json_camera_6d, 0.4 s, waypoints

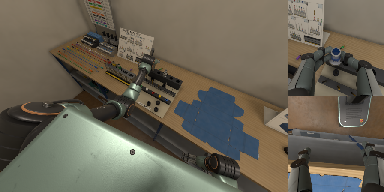R 307 394 567, 0 54 84, -91 -35 23, 126, tips 0 -75 146, 12 74 147, -12 74 147. L 82 -297 807, 23 -34 91, 96 24 -16, 19, tips 0 18 145, 12 -16 146, -12 -19 147. Base. Head 24 57. Camera 737, 0 -55 -84
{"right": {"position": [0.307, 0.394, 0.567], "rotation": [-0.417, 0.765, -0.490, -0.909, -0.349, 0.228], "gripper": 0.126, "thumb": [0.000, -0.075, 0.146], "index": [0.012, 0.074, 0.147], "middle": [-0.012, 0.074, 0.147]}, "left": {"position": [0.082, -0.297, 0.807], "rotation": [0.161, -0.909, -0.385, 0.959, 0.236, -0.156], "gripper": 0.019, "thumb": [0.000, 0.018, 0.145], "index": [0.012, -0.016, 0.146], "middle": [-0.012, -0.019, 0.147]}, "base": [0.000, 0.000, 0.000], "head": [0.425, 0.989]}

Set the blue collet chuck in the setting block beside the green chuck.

{"right": {"position": [0.306, 0.394, 0.566], "rotation": [-0.417, 0.766, -0.489, -0.909, -0.348, 0.229], "gripper": 0.126, "thumb": [0.000, -0.075, 0.146], "index": [0.012, 0.074, 0.147], "middle": [-0.012, 0.074, 0.147]}, "left": {"position": [-0.083, -0.300, 0.802], "rotation": [0.161, -0.908, -0.386, 0.959, 0.236, -0.156], "gripper": 0.004, "thumb": [0.000, 0.002, 0.139], "index": [0.012, -0.005, 0.142], "middle": [-0.012, -0.005, 0.142]}, "base": [0.000, 0.000, 0.000], "head": [0.423, 0.989]}
